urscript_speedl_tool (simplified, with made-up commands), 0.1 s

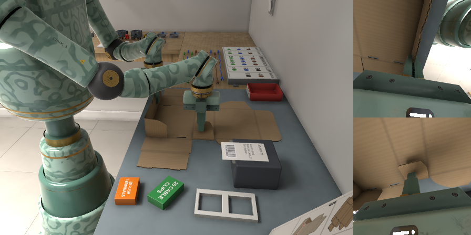R 72 486 775, 1 100 0, 99 -1 -14, 0. L -88 471 952, 0 100 0, -99 0 13, 3. Base. Camera 518, -1 50 87, 100 2 0

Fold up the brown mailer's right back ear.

right: speedl(in_tool([0.003, 0.001, 0.008, 0.00, 0.00, 0.00]), a=5)
right: rq_move(255)
left: speedl(in_tool([0.000, 0.000, 0.000, 0.00, 0.00, 0.00]), a=5)
left: rq_move(255)
set_base([0.000, 0.000, 0.00])
